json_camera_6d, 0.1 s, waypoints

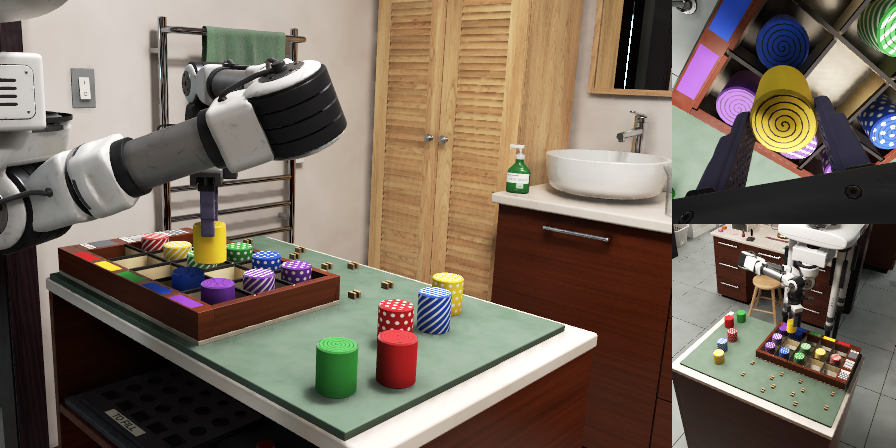R -203 2 1098, -3 98 21, -8 -21 97, 47. Base. Camera 405, 3 -98 -22
{"arm": {"position": [-0.203, 0.002, 1.098], "rotation": [-0.996, -0.008, -0.086, -0.083, -0.214, 0.973], "gripper": 0.047}, "base": [0.000, 0.000, 0.000]}

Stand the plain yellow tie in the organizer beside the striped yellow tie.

{"arm": {"position": [-0.265, -0.010, 1.145], "rotation": [-0.996, -0.010, -0.094, -0.090, -0.217, 0.972], "gripper": 0.045}, "base": [0.000, 0.000, 0.000]}
